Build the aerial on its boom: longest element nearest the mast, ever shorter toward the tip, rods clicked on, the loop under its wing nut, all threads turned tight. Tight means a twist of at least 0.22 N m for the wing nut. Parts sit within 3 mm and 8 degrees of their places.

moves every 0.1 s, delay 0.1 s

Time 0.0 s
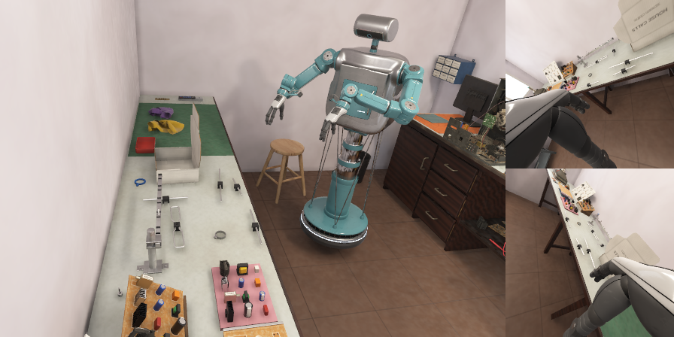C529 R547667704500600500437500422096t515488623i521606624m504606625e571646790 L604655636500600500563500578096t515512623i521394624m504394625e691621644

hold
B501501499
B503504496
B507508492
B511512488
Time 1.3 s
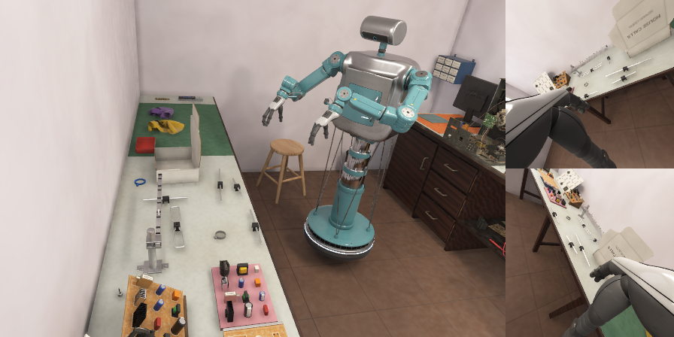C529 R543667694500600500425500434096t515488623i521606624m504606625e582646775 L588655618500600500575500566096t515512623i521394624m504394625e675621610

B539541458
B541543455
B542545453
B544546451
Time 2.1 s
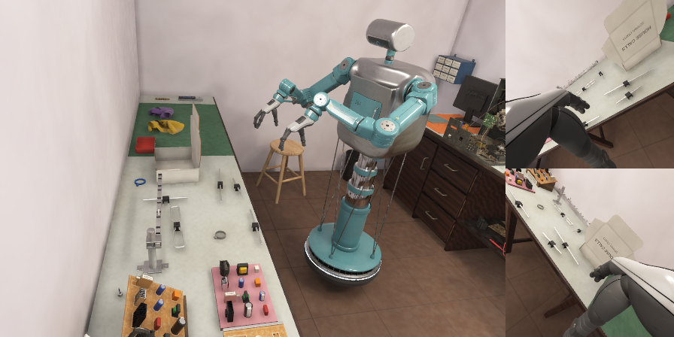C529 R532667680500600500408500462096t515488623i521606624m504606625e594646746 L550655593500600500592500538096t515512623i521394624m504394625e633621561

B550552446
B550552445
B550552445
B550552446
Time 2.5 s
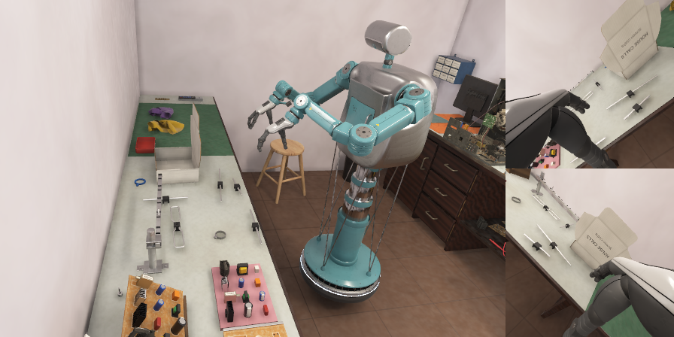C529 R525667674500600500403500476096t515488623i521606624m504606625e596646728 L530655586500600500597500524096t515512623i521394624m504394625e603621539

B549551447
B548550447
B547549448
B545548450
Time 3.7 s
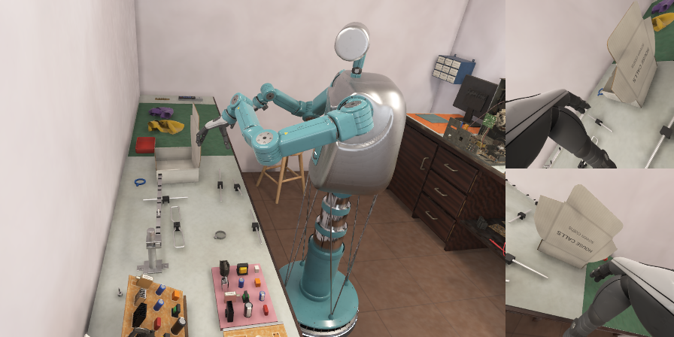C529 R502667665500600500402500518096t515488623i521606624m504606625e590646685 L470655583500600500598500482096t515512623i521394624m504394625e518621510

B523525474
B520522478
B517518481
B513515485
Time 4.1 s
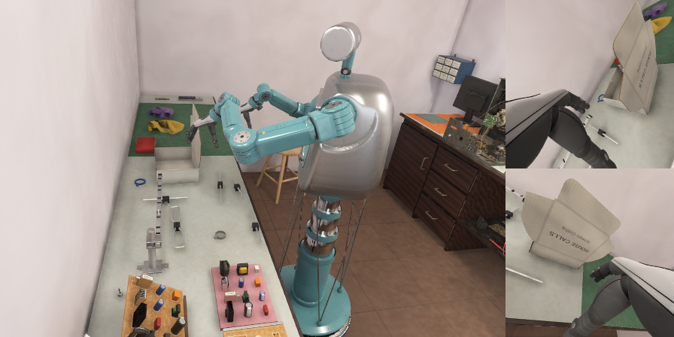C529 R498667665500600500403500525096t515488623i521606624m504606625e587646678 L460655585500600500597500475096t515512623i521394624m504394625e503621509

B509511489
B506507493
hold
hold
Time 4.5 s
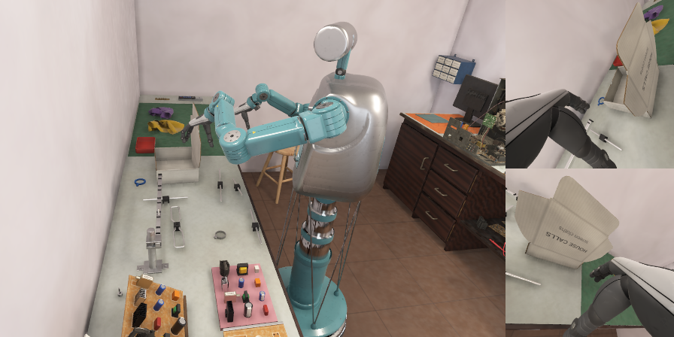C529 R497667665500600500404500528096t515488623i521606624m504606625e586646676 L457655586500600500596500472096t515512623i521394624m504394625e498621508

hold
hold
hold
hold
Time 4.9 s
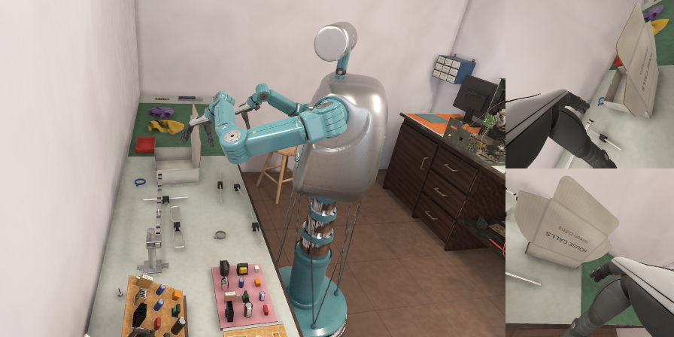C529 R497667665500600500404500528096t515488623i521606624m504606625e586646676 L457655586500600500596500472096t515512623i521394624m504394625e498621508

R500503500 L500503500e502508502
R500510500e499510499 L500510500e503521504
R500518500e499519499 L500518500e504533506
R499524500e499524499 L499524500e504538506
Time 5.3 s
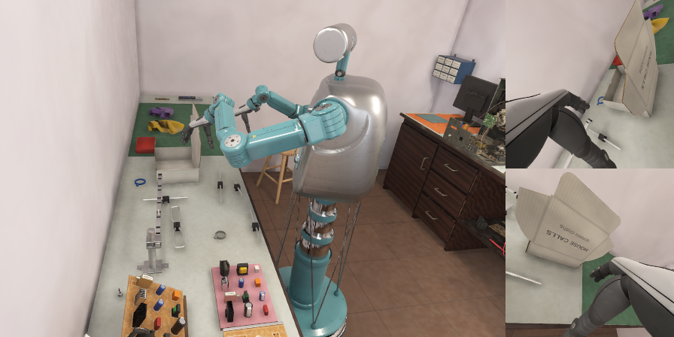C529 R497671665500600500404500528096t515488623i521606624m504606625e586650675 L457660586500600500596500472096t515512623i521394624m504394625e499629510

R500528500e500525499 L499528501e505540506
R500525500e500524500 L500525501500500500500e503536505
R500522500e498523501 L500522500e501532504
R500521500e498523501 L500522500e501531504
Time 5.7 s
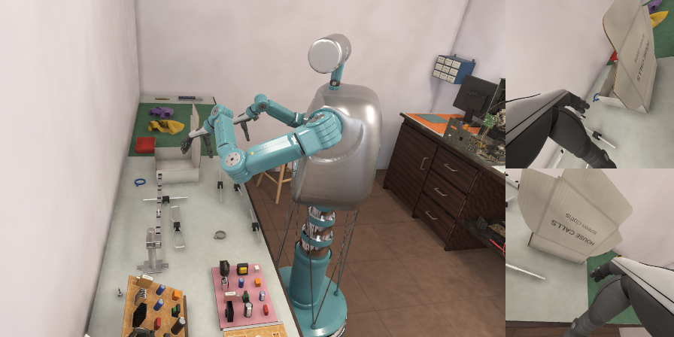C529 R497682665500600500404500527096t515488623i521606624m504606625e586660675 L457670586500600500596500473096t515512623i521394624m504394625e500644512

R500521500500500499500e498523501 L500522500e501531504
R500520500e498522501 L500519500e500529504
R500520500500500500500e499522502 L500519500e500529505
R500521500e499522502 L500520500e501531505
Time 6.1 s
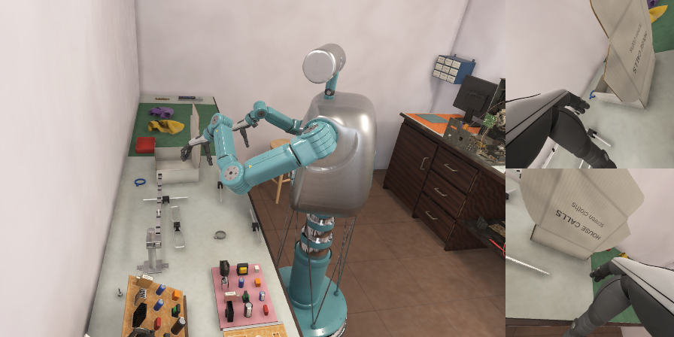C529 R497691665501600500404501527096t515488623i521606624m504606625e585670676 L457679586500600500596500473096t515512623i521394624m504394625e501657513

R500520500e499523502 L500520500e502532506
R500516500e498522502 L501517500e501531507
R500511500e497519503 L501511500e501528509
R500504500500500501500e498510502 Le503518508
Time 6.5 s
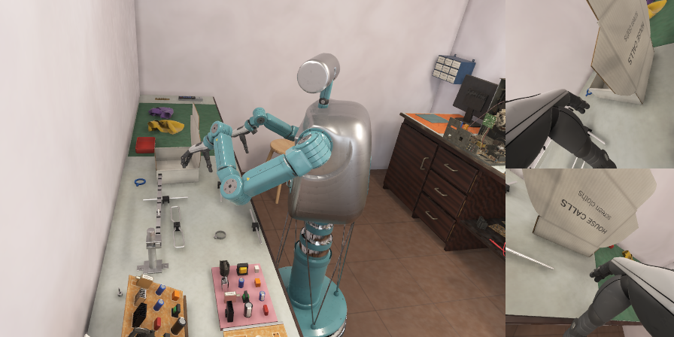C529 R497698665500600500404500527096t515488623i521606624m504606625e584679677 L457686586500600500596500473096t515512623i521394624m504394625e501670516

Re500503500
R501499500
hold
hold
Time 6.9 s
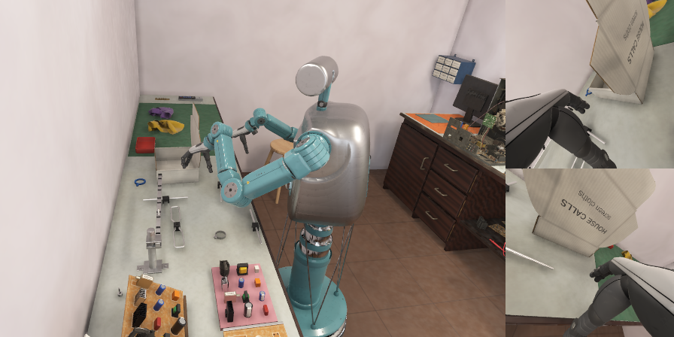C529 R497698665500600500404500528096t515488623i521606624m504606625e584680677 L457686586500600500596500473096t515512623i521394624m504394625e502672517

hold
L509501509500498499500t500495501i500505501m500506500e497495505
L519503518499495497500t500489501i500511501m500511500e493490511
L526515523499491495500t500489501i500513501m500512500e494490514
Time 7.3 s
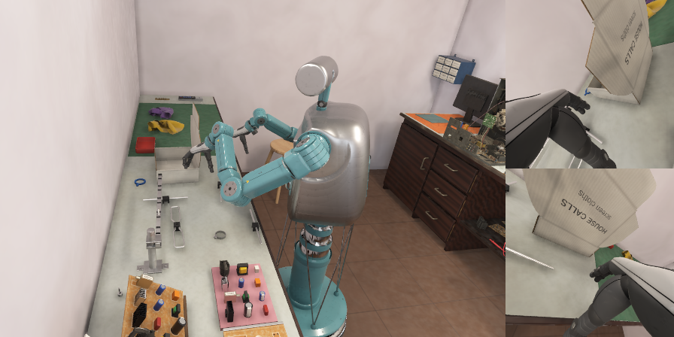C529 R497698665500600500404500528096t515488623i521606624m504606625e584680677 L461687589502600500597498476091t515506624i521401626m504400625e500670520

L529528524499488494500t500488500i500511500m500512500e497493515
L529538522499486494500t500488500i500511500m500512500e504500519
L527541522499486494500t500488500i500511500m500512500e513509524
L524532527500486495500t500488500i500511500m500512500e517509531
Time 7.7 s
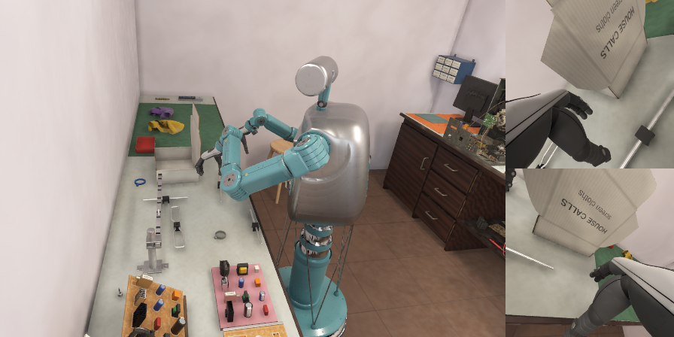C529 R497698665500600500404500528096t515488623i521606624m504606625e584680677 L473701599511599499599489495060t515491624i521416626m504415625e502670528

L521519531500487496500t500489500i500511500m500511500e513500535
L515509527500490498500t500497500i500503500m500501500e506492529
L509505519501494499500t501482497i500512498m500506499e501490518
L504505510501497499500t500498500i500502500m500503500e498492508
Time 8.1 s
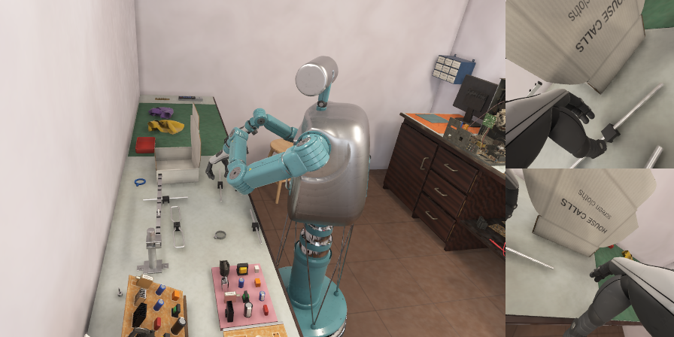C529 R497698665500600500404500528096t515488623i521606624m504606625e584680677 L480707610515599501598485510039t515480624i521427625m504424625e506668540

L501505504t500494499i500506499m500504499e497495503
Lt499505501i500497501m500500501
Li500497500
hold
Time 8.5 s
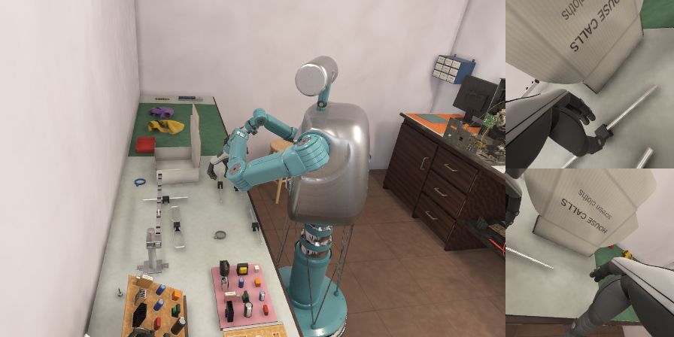C529 R497698665500600500404500528096t515488623i521606624m504606625e584680677 L481708611515599501598485511036t515478624i521428625m504427626e505667540

hold
Lm500500499
L500504500
L501511500e498498499
L502515500500499500500e496496499
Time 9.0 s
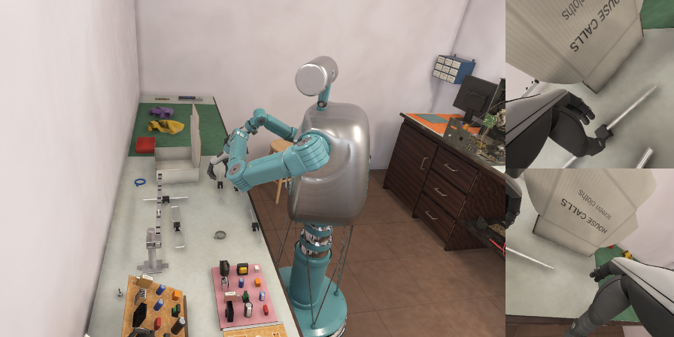C529 R497698665500600500404500527096t515488623i521606624m504606625e584680677 L481709611515599502598485510038t515479624i521427625m504427625e505667540

L501514501e497497499
L500512500e498498500
L500509500e498498499
L500507500e498497499
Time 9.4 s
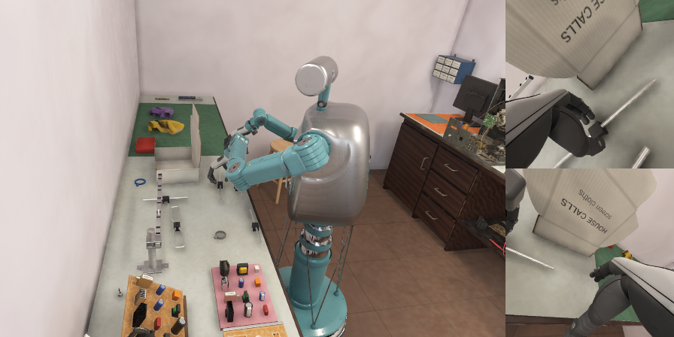C529 R497698665500600500404500528096t515488623i521606624m504606625e584680677 L481715611515599502598485511038t515479624i521427625m504427625e504666540

L500505500e498497500
Le498497500
L500501500
hold
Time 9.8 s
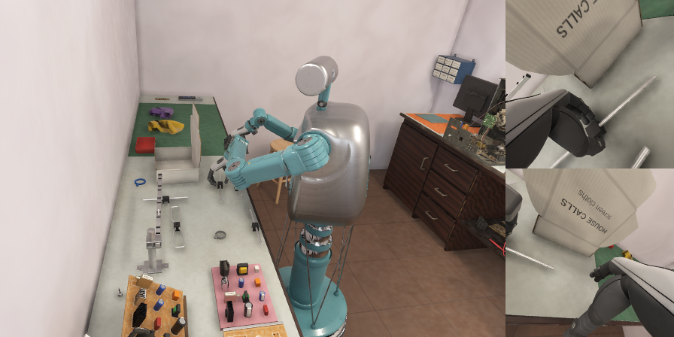C529 R497698665500600500404500527096t515488623i521606624m504606625e584680677 L481717611515599502598485511038t515479624i521427625m504427625e503665540

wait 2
Lt500495500i500504500m500504500
hold
Lt500495500i500504500m500504500
Lt500495500i500504500m500504500
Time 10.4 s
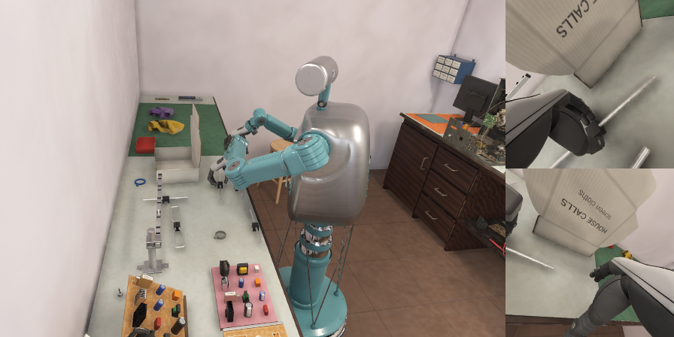C529 R497698665500600500404500527096t515488623i521606624m504606625e584680677 L481717611515599502598485511030t515475624i521430625m504430625e503665540

Lt500496500i500504500m500504500
Lt500496500i500504500m500504500
Lt500496500i500504500m500504500
Lt500499500i500499500m500499500
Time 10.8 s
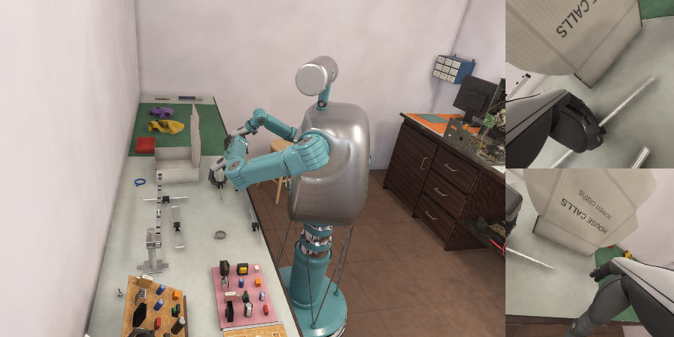C529 R497698665500600500404500527096t515488623i521606624m504606625e584680677 L481717611515599502598485511022t515471625i521434625m504434625e503665540

Lt501492498i500504499m500501499
Lt501485495i500508497m500504498
Lt502481493i499512496m500507497
Lm500507498
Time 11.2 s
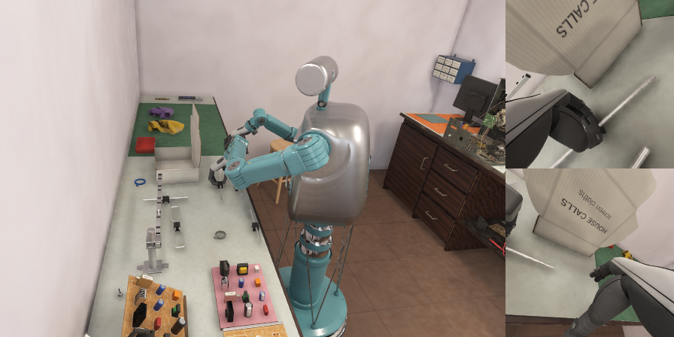C529 R497698665500600500404500528096t515488623i521606624m504606625e584680677 L481717611515599502598485511019t515469624i521435625m504434625e503665540

L499495498500501499500i499513496
L498485494500503499500t501483495e488488493
L494476486500506500500e481482482
L489471475500509500500e479484470
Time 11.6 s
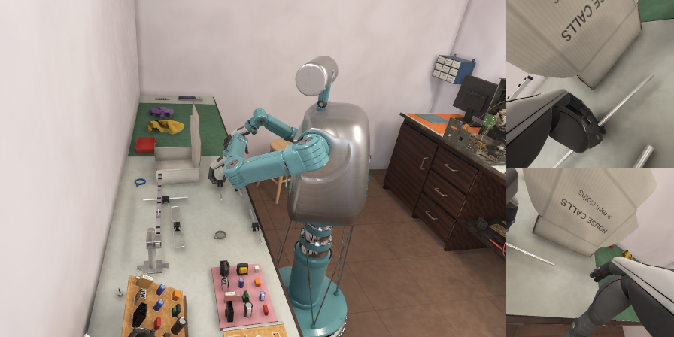C529 R497698665500600500404500527096t515488623i521606624m504606625e584680677 L480711608516599501599484507019t515469624i521435625m504435625e499661536

L486470465500512498500e480486459
L483471458500514498500e482486452
L482473455500515499500e485486448
L482476454499515499500e490486447
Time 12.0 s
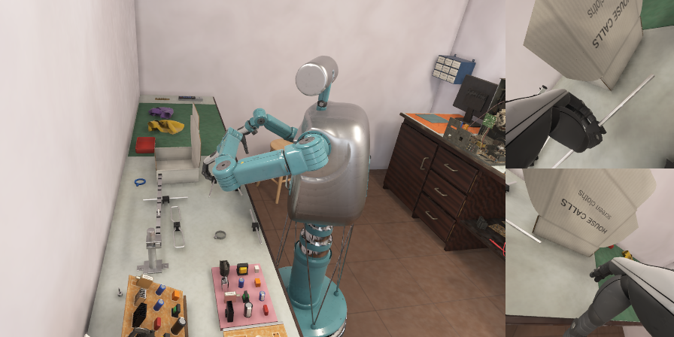C529 R497698665500600500404500527096t515488623i521606624m504606625e584680677 L473699592517599498598483487019t515469624i521435625m504435625e491655516

L482478453499515498500e495485447
L482480452499515498500
L482482451500516499500
L481483451500516499500
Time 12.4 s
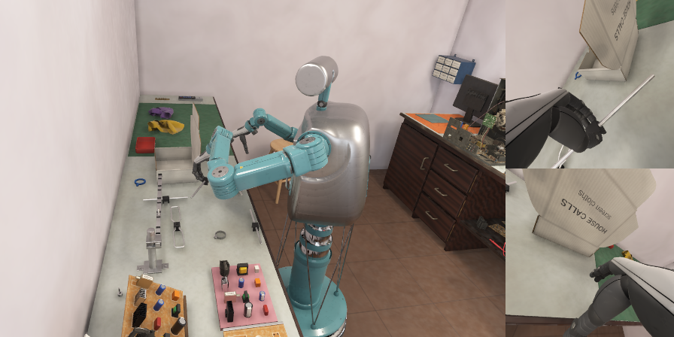C529 R497698665500600500404500527096t515488623i521606624m504606625e584680677 L466690571518598494592481466019t515469624i521435625m504435625e490649494

L482484450499516499500
L482485450499516500500
L483487450500517500500
L483488449500517499500
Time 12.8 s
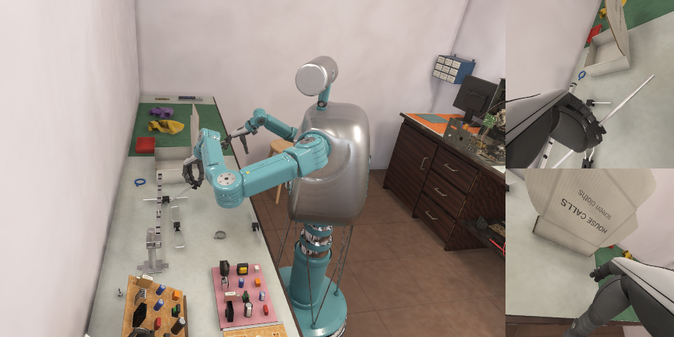C529 R497698665500600500404500527096t515488623i521606624m504606625e584680677 L458684550516598489581481445019t515469624i521435625m504435625e496643474

L483489448499516499500
L483489448499516500500
L483490449500517500500
L483491448500517500500
